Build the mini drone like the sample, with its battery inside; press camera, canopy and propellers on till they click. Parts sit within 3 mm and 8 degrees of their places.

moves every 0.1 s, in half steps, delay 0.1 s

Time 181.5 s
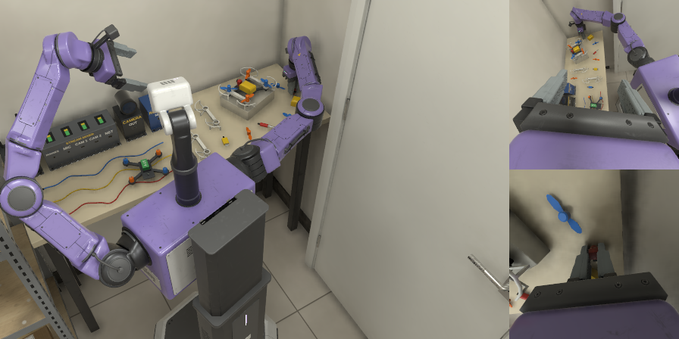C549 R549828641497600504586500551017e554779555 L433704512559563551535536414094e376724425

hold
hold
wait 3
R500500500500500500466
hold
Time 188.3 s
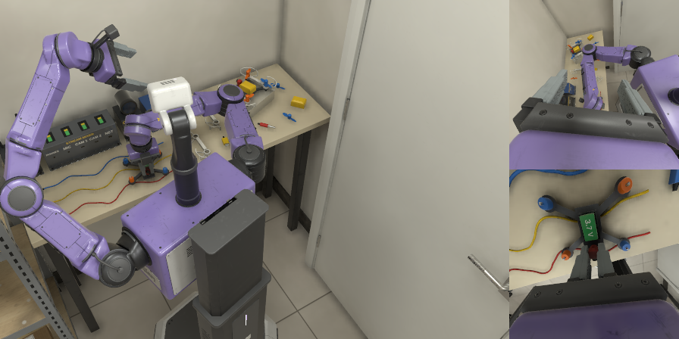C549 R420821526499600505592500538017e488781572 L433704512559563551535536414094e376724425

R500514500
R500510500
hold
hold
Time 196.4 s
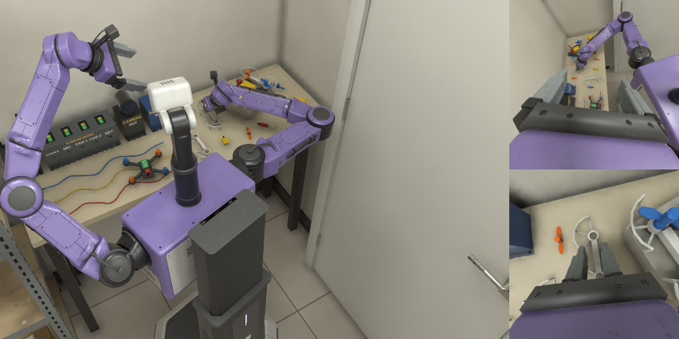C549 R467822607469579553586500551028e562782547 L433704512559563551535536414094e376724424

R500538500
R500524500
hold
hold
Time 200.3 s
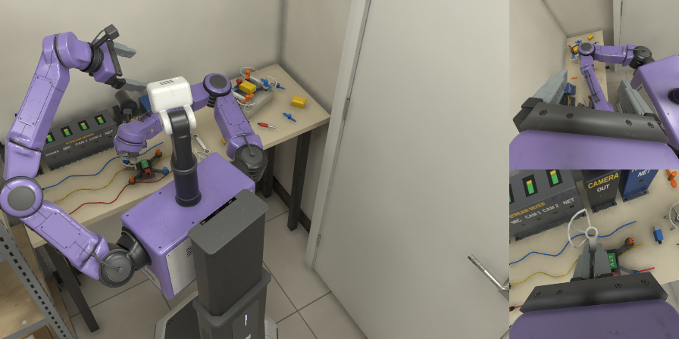C549 R404807535477579557592500538010e473768565 L433704512559563551535536414094e376724424

R485536481
R491520490
hold
hold
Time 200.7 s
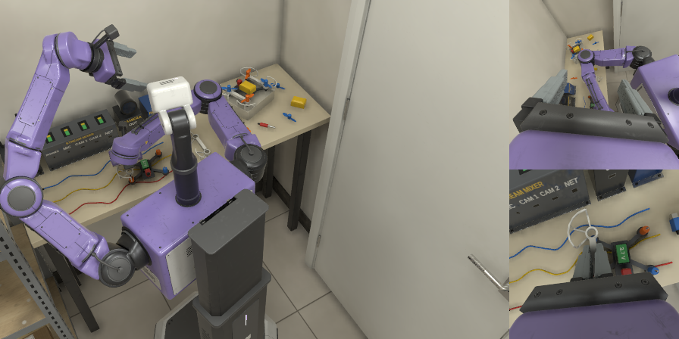C549 R402813532477579557593500538010e470770564 L433704512559563551535536414094e376724424

hold
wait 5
R503512500
R503524500
R503532500
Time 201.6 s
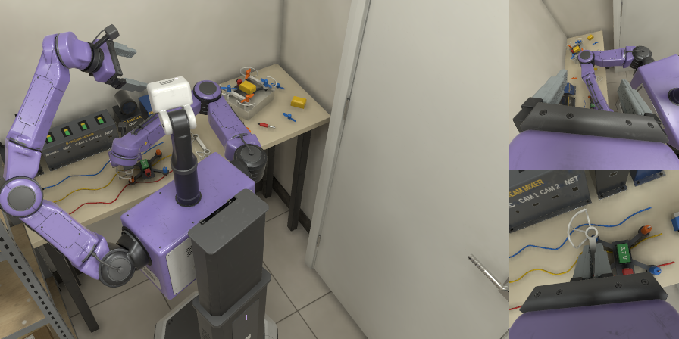C549 R402814532477579557592500538010e470771564 L433704512559563551535536414094e376724424

R501528501
R500522500
R500516500
R500518500
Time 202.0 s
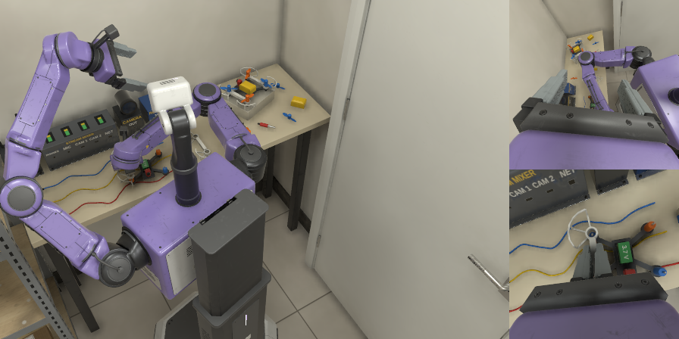C549 R402818533477579557592500538010e470774564 L433704512559563551535536414094e376724424

R500520500
R500524500
R500524500
R501518499
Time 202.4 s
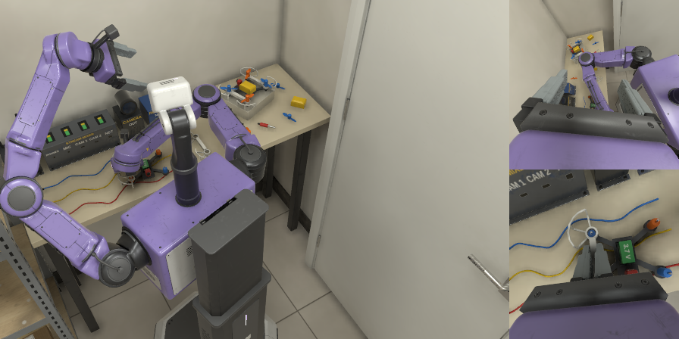C549 R402821533477579557592500538010e470776564 L433704512559563551535536414094e376724424

hold
hold
R500502500
hold
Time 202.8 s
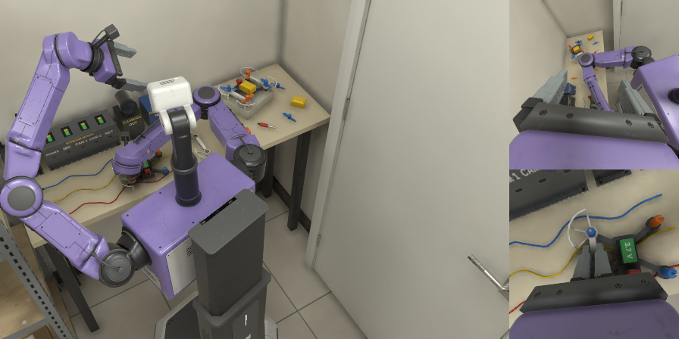C549 R402823532477579557592500538010e470776564 L433704512559563551535536414094e376724424

hold
R500500500500500500515
R500498500
hold
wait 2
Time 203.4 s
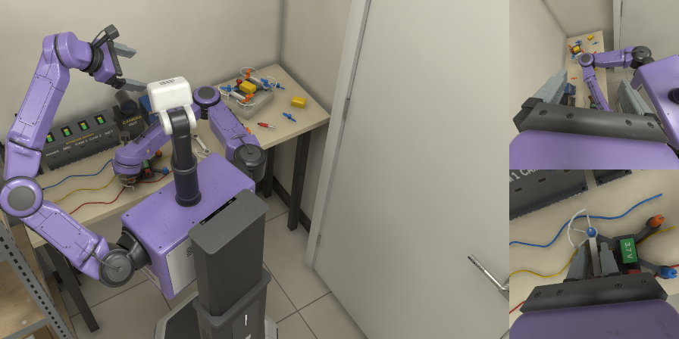C549 R402823532477579557592500538025e470776564 L433704512559563551535536414094e376724424

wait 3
R500492500
R500482500
R500468500
R503454503500500500540
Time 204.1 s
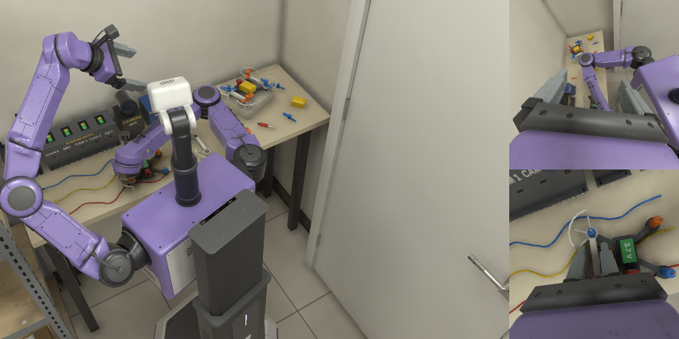C549 R402821532477579557592500538025e470775564 L433704512559563551535536414094e376724424

R522442515497498500540
R548432529493494498538
R579436547487488495500
R602442561485484492500
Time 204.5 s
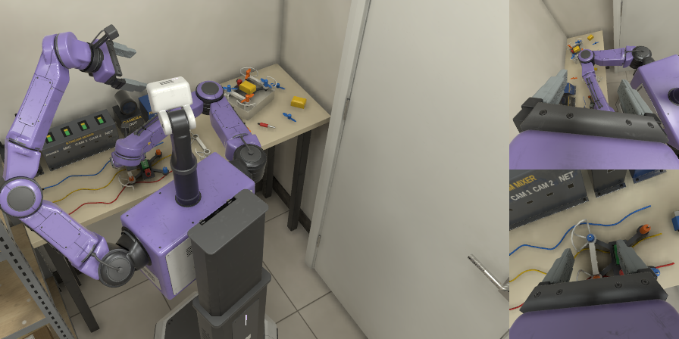C549 R406812535476580555592500540081e478771568 L432704511559563551535537414094e376724424

R616454570483482491500
R623462574482480489500
R626470574483480488500
R627476576483480488500
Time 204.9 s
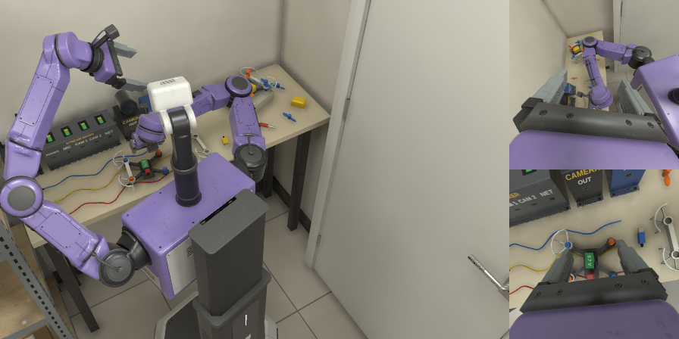C549 R423805545475586544587501549081e505773573 L433704512559563551535536414094e376724424

R630482576483480488500
R630486576482480487500
R630488576482480487500
R630490576484480485500
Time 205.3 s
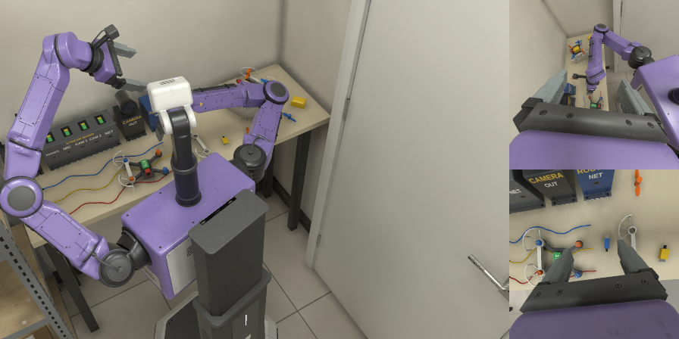C549 R444802557476591533581500559081e535777567 L433704512559563551535536414094e376724424

R631494577484482485500
R631496577484480485500
R631500577484480485500
R631500577485480484500e580506418
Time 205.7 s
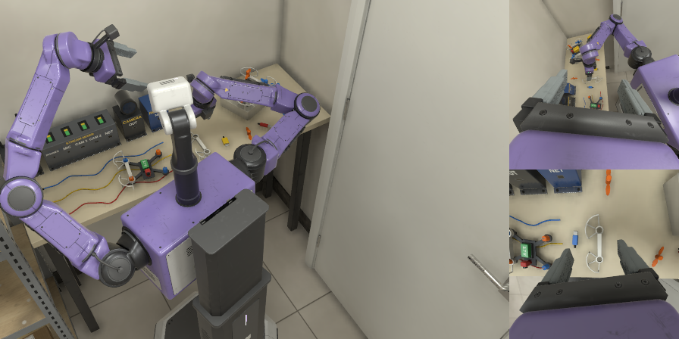C549 R464801569480595522574500567081e555779554 L433704512559563551535536414094e376724424

R631504577485480484500e565498426
R633506576487480482500
R633510579487480482500
R634512578487480482500
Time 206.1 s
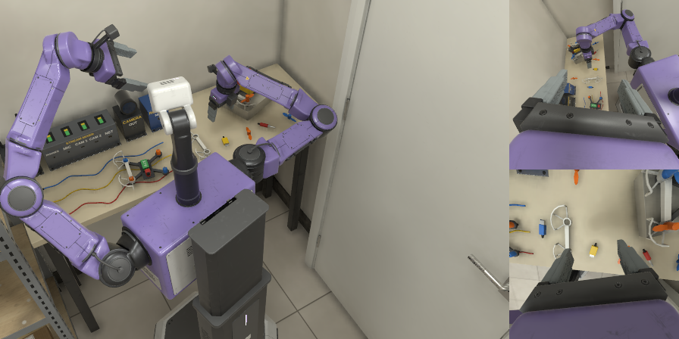C549 R485801581485598512566500575081e565778543 L433704512559563551535536414094e376724424

R633516579488480481500
R633518579488480481500
R633520579488480481500
R633522579488482481500
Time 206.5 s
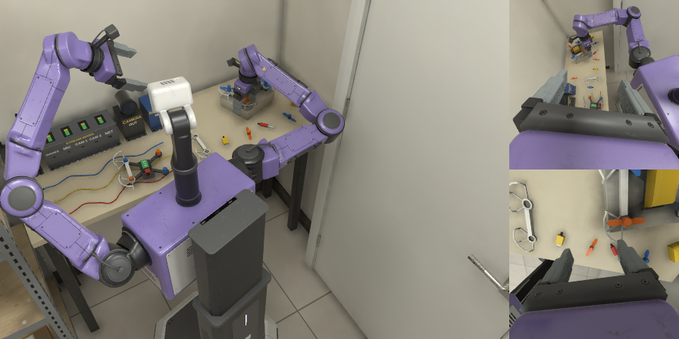C549 R506803594493600504557500582081e568776538 L433704512559563551535537414094e376724424

R633526579489482480500e497466497
R633530579491480478500e494470503
R631534577492480480500
R629540577492480480500
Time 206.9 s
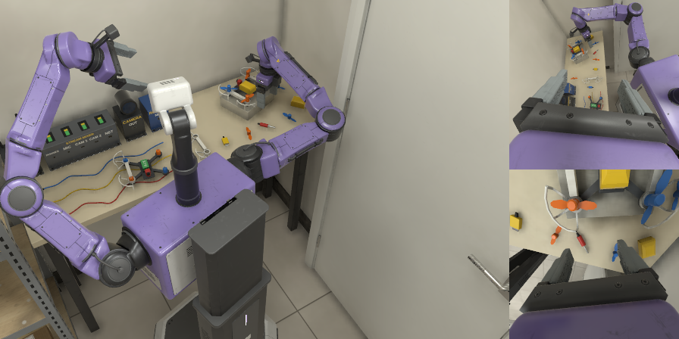C549 R527807606503600498548501588081e567771538 L433704512559563551535537414094e376724424

R624544576492482480500
R616548573492482480500
R601546562495484483500
R583540551495486486500
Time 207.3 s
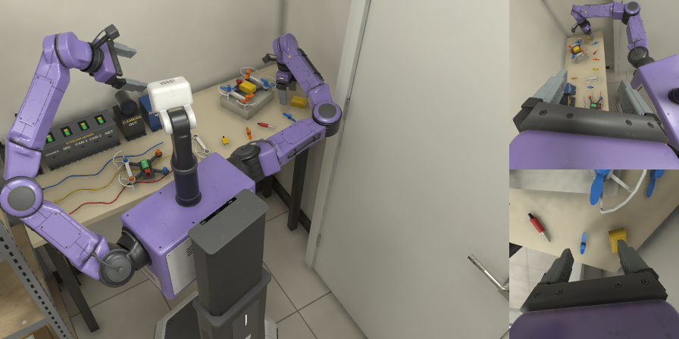C549 R546814617513599494539501592081e564771542 L433704512559563551535537414094e376724424

R559530535
R540522526498494491500
R521514514
hold
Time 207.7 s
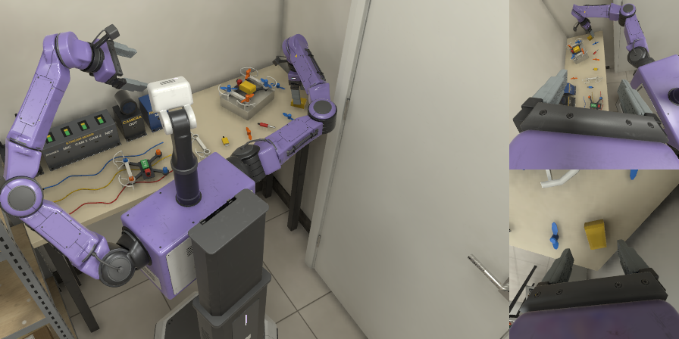C549 R556819623518598493534501594081e562772545 L433704512559563551535537414094e376724424

hold
hold
hold
hold
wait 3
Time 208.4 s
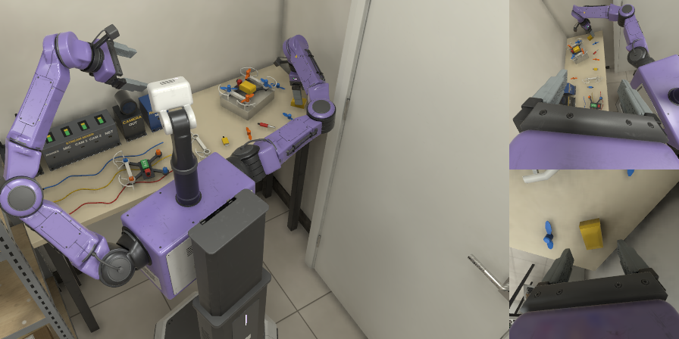C549 R556819624519598493534500594081e562772546 L433704512559563551535536414094e376724424

R491508502500500500470
R486518505
R486534505
R490546504
R496546501
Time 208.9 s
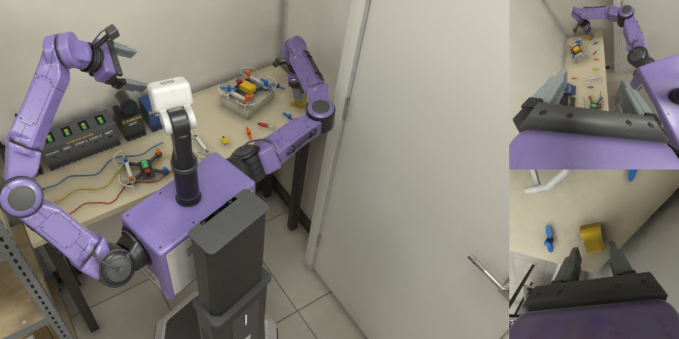C549 R555822624519598493534500594051e562774546 L433704512559563551535536414094e376724424

R499540499
R500524500
hold
hold
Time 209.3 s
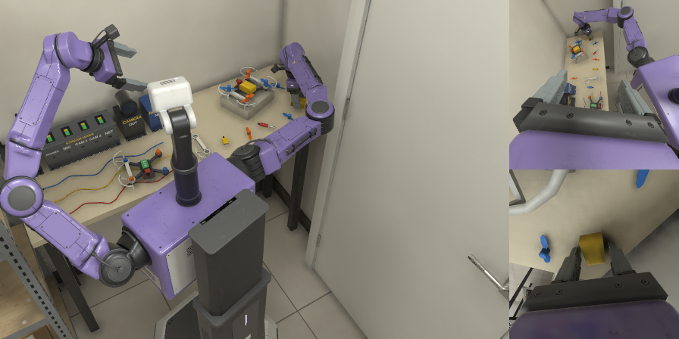C549 R554828624519598493534501594051e562775547 L433704512559563551535536414094e376724424

hold
hold
R501500499500500500460
R501500499500500500460
R500500500500500500460
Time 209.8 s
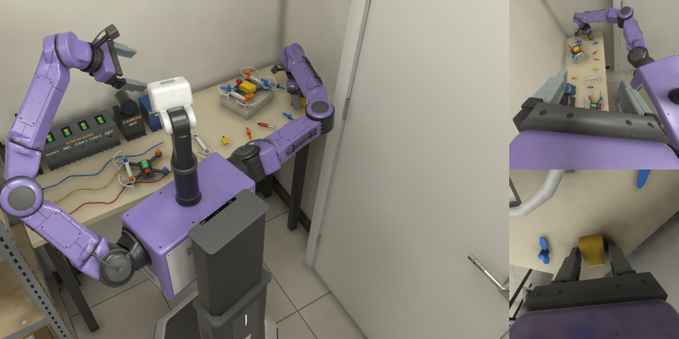C549 R554829625519598493534500594035e562775546 L433704512559563551535536414094e376724424

hold
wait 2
R500484500
R499468496
R485452481501502499500
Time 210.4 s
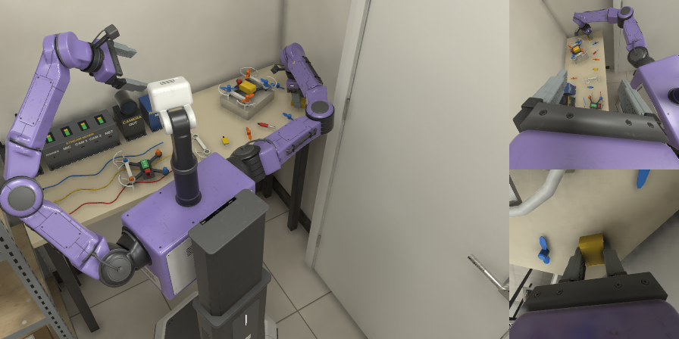C549 R554827625519598493534500594035e562774547 L433704512559563551535536414094e376724424

R468448462501506499500
R442454434500512500500e523474463
R423464411500516500500e529474452
R408474394499518501500e527478453
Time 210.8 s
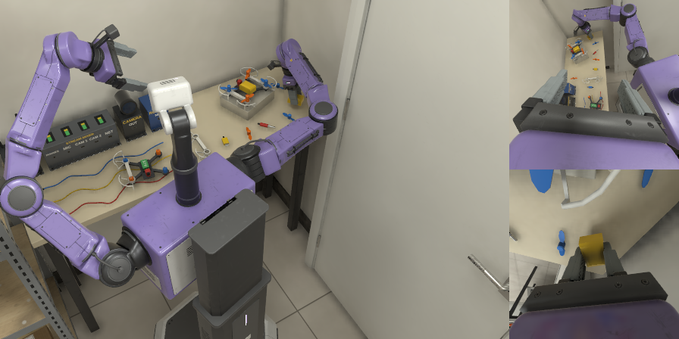C549 R547820617520598493538499592035e565771542 L433704512559563551535536414094e376724424

R400480388499518501500e524484456
R398484387499520501500e518496467
R397486388499520501500e515500472
R394486388499522501500
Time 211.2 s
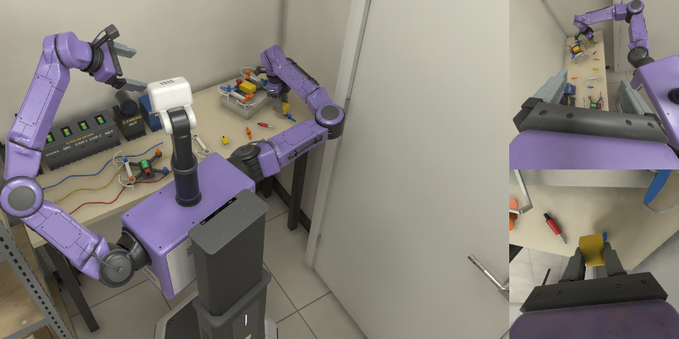C549 R532817600519598491547499588035e568770535 L433704512559563551535536414094e376724425

R393488390499522501500
R390488392499522501500
R387490395499520501500
R385490399499522501500
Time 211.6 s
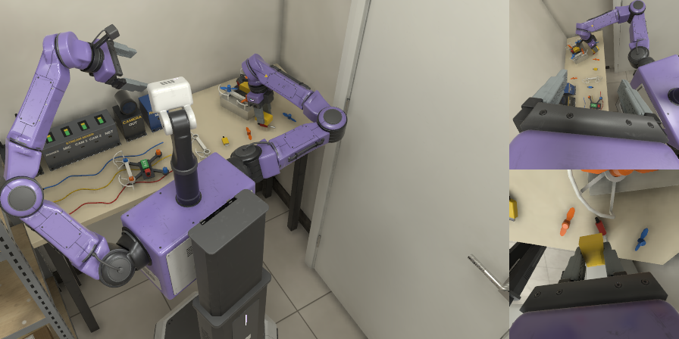C549 R515815583517598490557499582035e569772535 L433704512559563551535536414094e376724425

R382492402497522500500
R379492405497522500500
R376492407499522501500
R373492413499522501500
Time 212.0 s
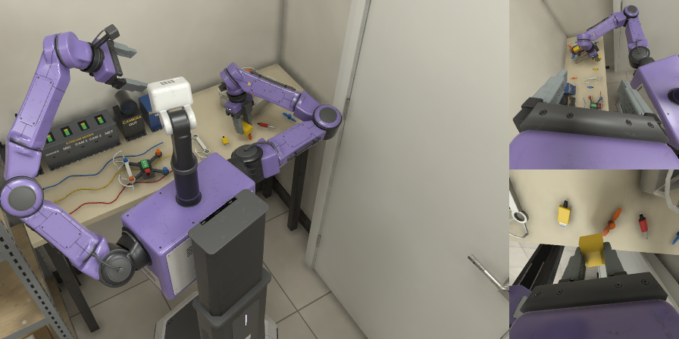C549 R496813568516598487566499575035e563776544 L433704512559563551535536414094e376724424

R372494417499522501500
R367494421499522501500
R364496427499524501500
R361496429499524501500e365524589 Le499500501
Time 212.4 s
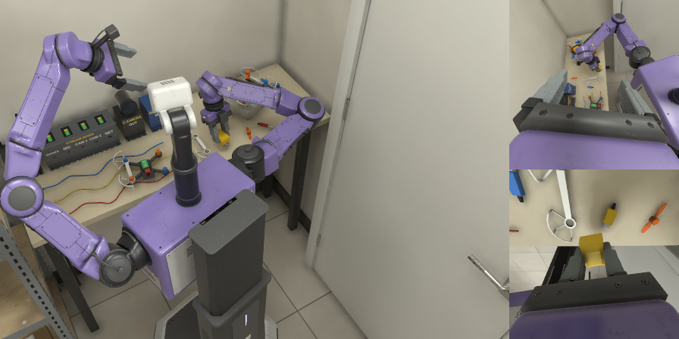C549 R476812556514598485575499566035e549780559 L433704512559563551535536414094e376724424

R360498434499524501500e352530579
R358500438499524501500e343528566
R355502443499524501500e346520552
R353502447500524503500e346516536
